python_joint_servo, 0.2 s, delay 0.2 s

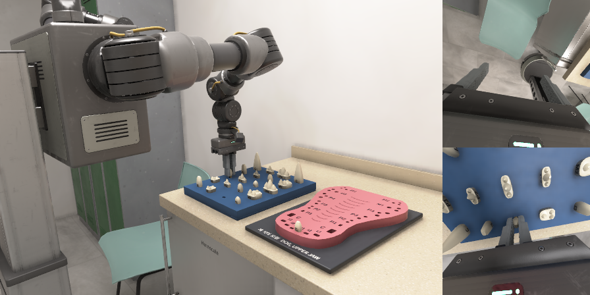R joints 95 -3 -115 84 -66 8 92, 508 -4 48, 0 0 -100, -100 6 0, 11. L joints -23 130 19 118 -63 27 140, 414 457 268, 0 0 -100, 0 -100 0, 110. Torso joints 812. Base. Camera -233 -853 400, 62 75 -23, 76 -65 -5
right.servo_j([1.665, -0.055, -2.007, 1.472, -1.144, 0.134, 1.600])
right.gripper.move(0.011)
left.servo_j([-0.396, 2.273, 0.331, 2.062, -1.102, 0.479, 2.436])
left.gripper.move(0.110)
torso.move(0.812)
base.move(0.000, 0.000, 0.000)

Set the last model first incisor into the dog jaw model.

right.servo_j([1.754, 0.011, -1.964, 1.597, -1.181, 0.172, 1.648])
right.gripper.move(0.000)
left.servo_j([-0.397, 2.273, 0.332, 2.065, -1.102, 0.478, 2.440])
